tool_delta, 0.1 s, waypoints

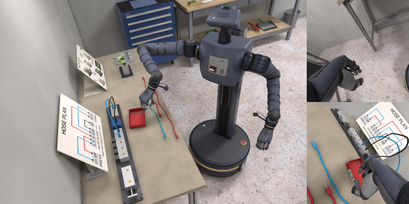R -166 993 1078, -6 100 6, -74 -1 -67, 11, tips 17 28 106, 18 66 107, 7 43 74, -10 40 66, -21 39 60. L 532 1277 923, 0 100 0, 62 0 78, 15, tips 15 -32 124, 21 -62 125, 4 -62 126, -12 -63 122, -28 -65 109. Base. Camera 1936, -9 66 75, 99 13 0

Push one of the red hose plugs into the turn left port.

R515464504501520516501t500500500i500500500m500500500r500500499l500500499 L500500500500500500501t500501501i500500500m500500500r500500500l500500500 B500500500
